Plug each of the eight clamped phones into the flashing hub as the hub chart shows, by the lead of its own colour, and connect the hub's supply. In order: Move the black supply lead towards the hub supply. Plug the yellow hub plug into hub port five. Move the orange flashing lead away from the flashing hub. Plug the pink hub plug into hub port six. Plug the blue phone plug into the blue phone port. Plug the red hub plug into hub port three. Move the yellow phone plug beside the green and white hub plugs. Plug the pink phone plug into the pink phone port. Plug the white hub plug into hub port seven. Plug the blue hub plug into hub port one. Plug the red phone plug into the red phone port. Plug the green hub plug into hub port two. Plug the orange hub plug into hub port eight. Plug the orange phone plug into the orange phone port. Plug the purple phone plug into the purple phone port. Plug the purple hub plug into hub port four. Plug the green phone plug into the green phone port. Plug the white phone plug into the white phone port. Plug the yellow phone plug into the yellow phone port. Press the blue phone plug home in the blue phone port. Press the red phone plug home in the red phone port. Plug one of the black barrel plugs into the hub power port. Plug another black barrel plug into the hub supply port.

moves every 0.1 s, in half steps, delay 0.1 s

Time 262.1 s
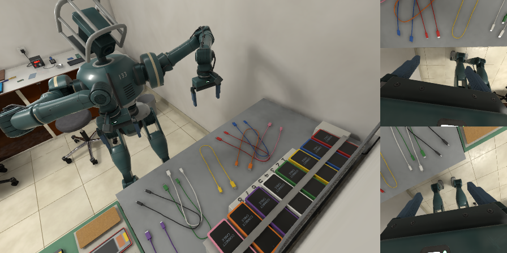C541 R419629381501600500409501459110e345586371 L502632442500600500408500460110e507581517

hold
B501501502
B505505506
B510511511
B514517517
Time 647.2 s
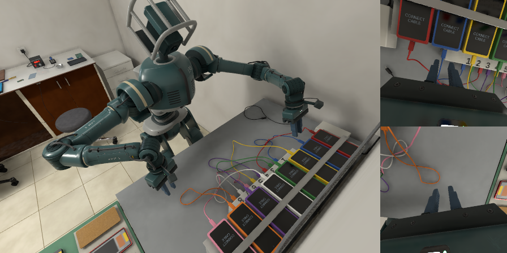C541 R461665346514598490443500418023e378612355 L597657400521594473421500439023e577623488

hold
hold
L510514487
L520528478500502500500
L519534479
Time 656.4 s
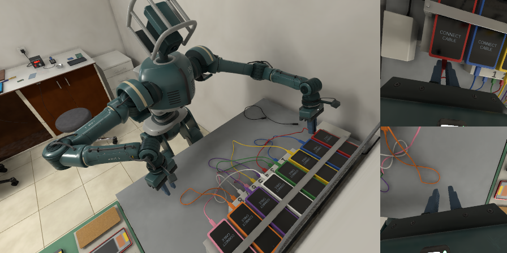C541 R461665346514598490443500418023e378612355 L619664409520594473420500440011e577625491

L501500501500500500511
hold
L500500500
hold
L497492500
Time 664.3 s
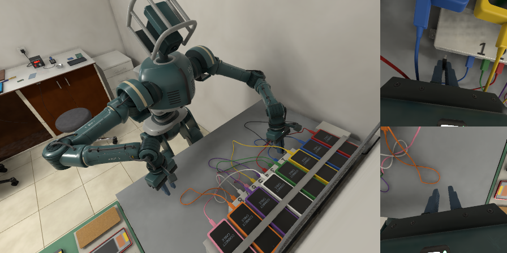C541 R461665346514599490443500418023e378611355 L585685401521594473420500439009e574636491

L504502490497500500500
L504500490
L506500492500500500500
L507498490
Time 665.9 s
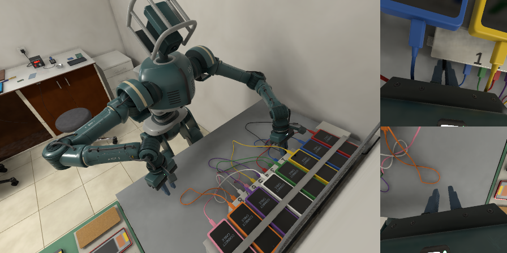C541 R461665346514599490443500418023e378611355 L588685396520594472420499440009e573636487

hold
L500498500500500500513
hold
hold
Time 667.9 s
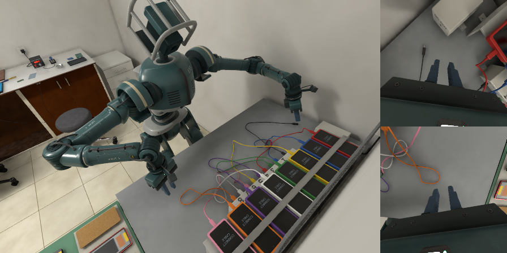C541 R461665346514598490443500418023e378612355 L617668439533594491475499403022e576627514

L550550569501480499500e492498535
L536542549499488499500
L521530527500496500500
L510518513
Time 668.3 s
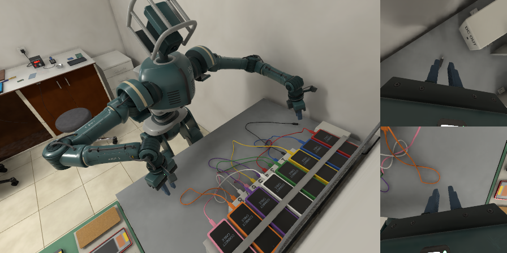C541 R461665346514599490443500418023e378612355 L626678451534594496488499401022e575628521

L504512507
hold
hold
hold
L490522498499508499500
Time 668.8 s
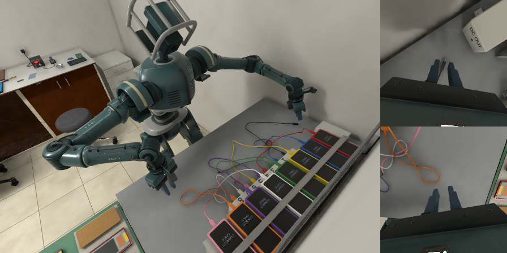C541 R461665346514599490443500418023e378612355 L627680453534594496488500401022e574628522

L484542498499518499500
L487548498500518500500
L493540498500512500500
L497524500
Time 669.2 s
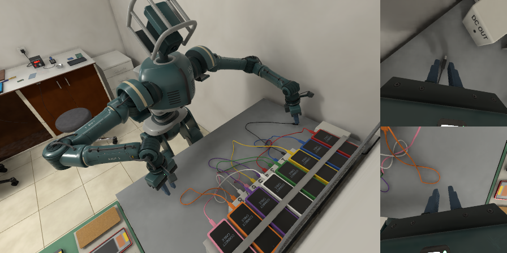C541 R461665346514598490443500418023e378612355 L625687452534594492479500402022e573630524

hold
L500500500
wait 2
L500506500
L500510500501500501478
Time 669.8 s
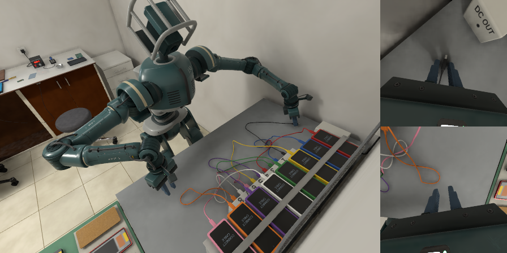C541 R461665346514599490443500418023e378612355 L625690452534594492477500403022e573631524

L500508500
hold
hold
hold
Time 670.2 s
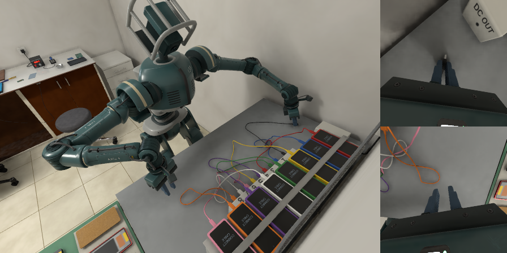C541 R461665346514598490443500418023e378612355 L624691452533594492476500403009e573631523

hold
L501484501500504500500
L499460496500510500500
L496446482500532500500
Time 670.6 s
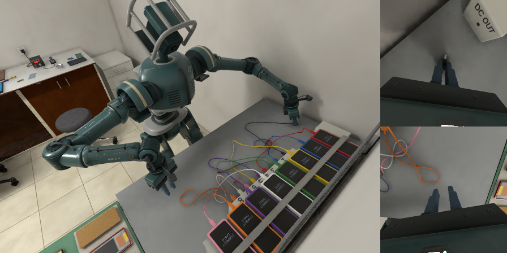C541 R461665346514599490443500418023e378612355 L625689452533594491474500403009e573630524

L492452472500556500500
L491472462500568500500
L489492452500570500500
L499512442500558500500
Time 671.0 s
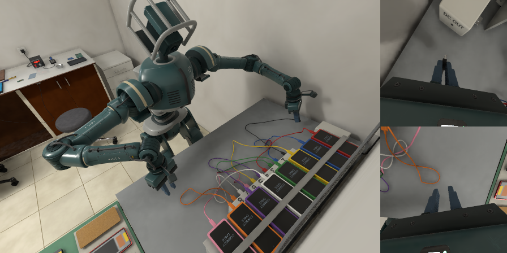C541 R461665346514598490443500418023e378612355 L623681447528594480443500418009e573628525

L514524442500540500500
L519522456500520500500
L517510472
L512502483
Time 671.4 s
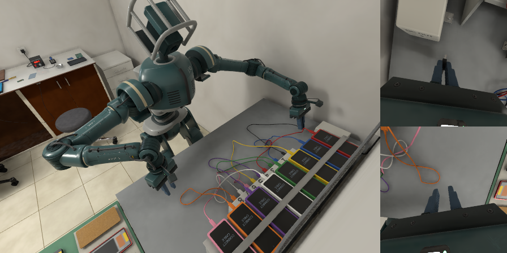C541 R461665346514599490443500418023e378612355 L625684435520594473420500439009e575631515

L506500492
L503500497
hold
hold
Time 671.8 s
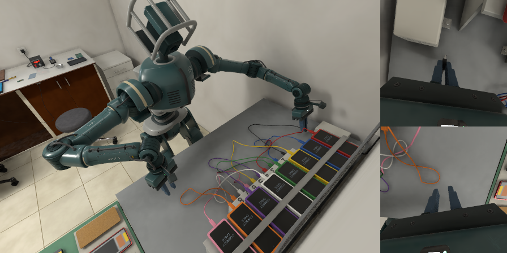C541 R461665346514599490443500418023e378612355 L626685433521594473420500439009e575632512

L524502516
L548504532e504490499
L556504538
L552504536500502500500
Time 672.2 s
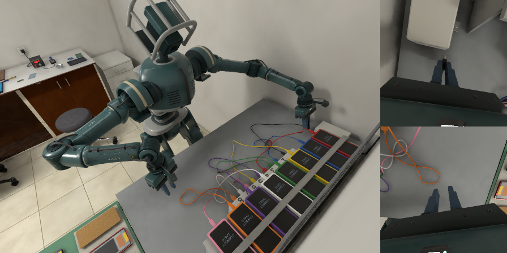C541 R461665346514599490443500418023e378612355 L635685438521594473420500439009e576630512

L535504525
L518502513
L507500504
L503498500
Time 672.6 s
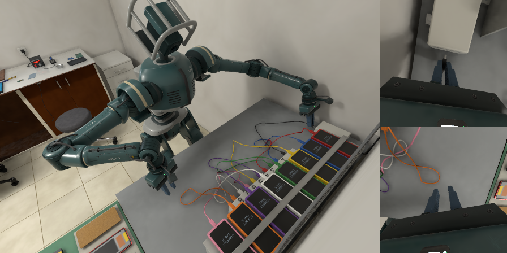C541 R461665346514599490443500418023e378612355 L640686442520594472420500440009e576630511

hold
hold
hold
L501500496501498501500
L504500493
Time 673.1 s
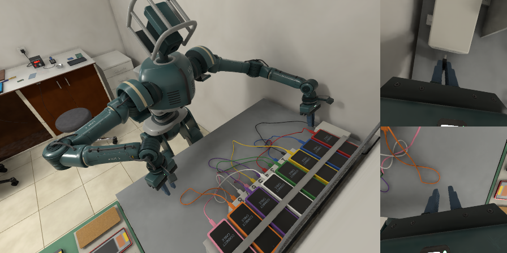C541 R461665346514599490443500418023e378612355 L640686442520594473420500440009e576630511

L506500492
L506502492
L506502492
L507500490
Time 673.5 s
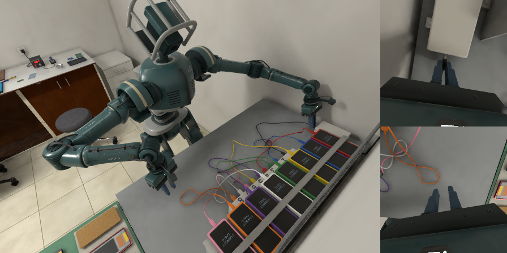C541 R461665346514599490443500418023e378612355 L641686440520594473420500439009e576630508

L507502490
L509502489
L510502487
L513502485
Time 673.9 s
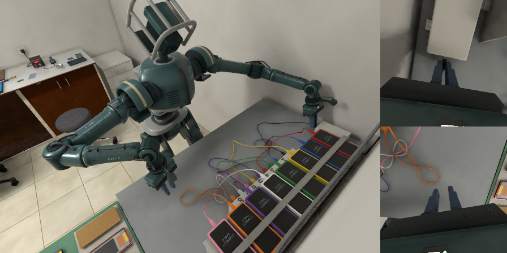C541 R461664346514598490443500418023e378612355 L642685439519595474420500440009e576630504

L513502482
L512502483
L507502490
L506502494
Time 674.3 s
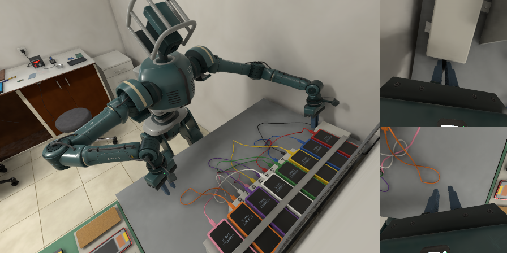C541 R461664346514598490443500418023e378612355 L643685438519595474420500440009e577630502

L503502497
L500502500
hold
L500502500
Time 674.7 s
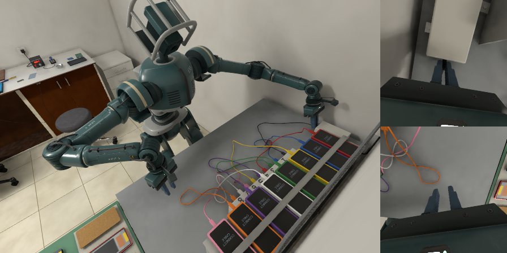C541 R461665346514599490443500418023e378612355 L643686438520594473420500439009e577630504

hold
hold
L500502500500500500512
hold
hold
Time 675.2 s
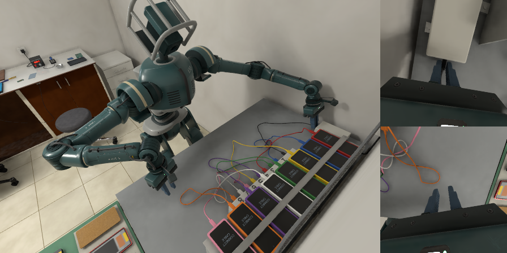C541 R461665346514599490443500418023e378612355 L643686438520594473420500439017e576630504

hold
L497488503
L493468507
L479446518
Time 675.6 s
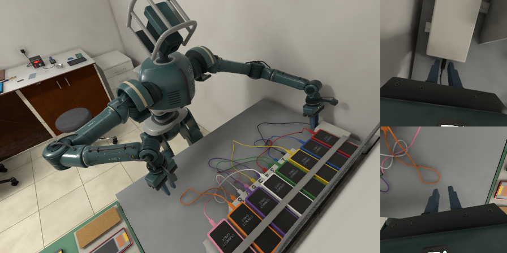C541 R461665346514599490443500418023e378612355 L642684438520594473420500439021e576630505

L453428529
L426426538
L400436544e483466600
L395450544
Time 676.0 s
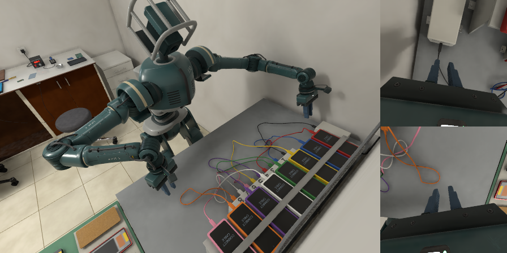C541 R461665346514599490443500418023e378612355 L630670445521594473420500439021e576626518

L403460538
L426470527
L453482518
L474492511
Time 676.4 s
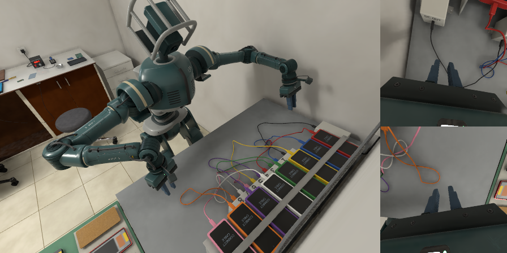C541 R461665346514599490443500418023e378612355 L612661452521594473420501439021e571619535

L487496504
L493498501
hold
hold
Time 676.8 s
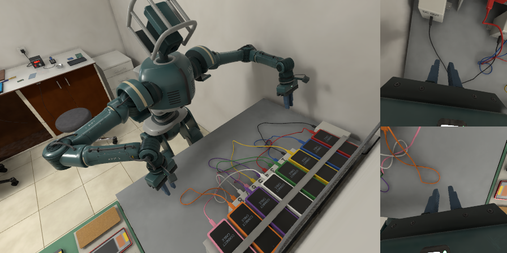C541 R461665346514599490443500418023e378612355 L609661454520594473420500439021e570618537

hold
hold
hold
hold
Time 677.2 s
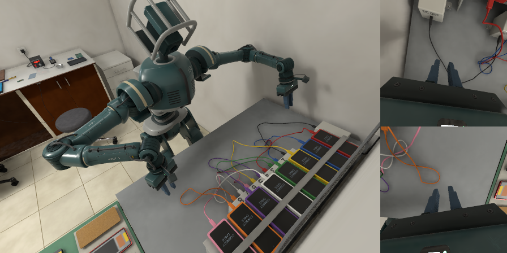C541 R461665346514599490443500418023e378612355 L609661454520594473420500439021e570618537

hold
hold
hold
hold
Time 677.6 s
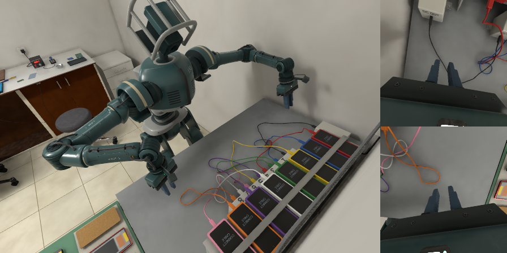C541 R461665346514599490443500418023e378612355 L609661454520594473420500439021e570618537

done
